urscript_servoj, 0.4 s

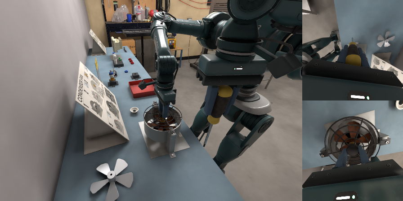R joints 99 3 -112 84 -78 70 78, 443 43 137, 0 0 -100, -2 -100 0, 34. L joints 119 59 -103 110 -72 96 124, 411 270 312, 0 0 -100, 96 -28 0, 29. Torso joints 446. Base. Camera 637 464 508, -26 -79 -56, -95 32 0
servoj([1.7360, 0.0545, -1.9595, 1.4627, -1.3569, 1.2187, 1.3586]) # right
rq_move(176) # right
servoj([2.0797, 1.0331, -1.8062, 1.9196, -1.2601, 1.6813, 2.1623]) # left
rq_move(188) # left
set_torso([0.446])
set_base([0.000, 0.000, 0.0000])

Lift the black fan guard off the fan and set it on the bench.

servoj([1.8665, 0.1163, -1.8828, 1.5223, -1.2578, 1.3210, 1.2794]) # right
rq_move(255) # right
servoj([2.0821, 1.0320, -1.8048, 1.9188, -1.2578, 1.6841, 2.1630]) # left
rq_move(255) # left
set_torso([0.445])
set_base([0.000, 0.000, -0.0002])
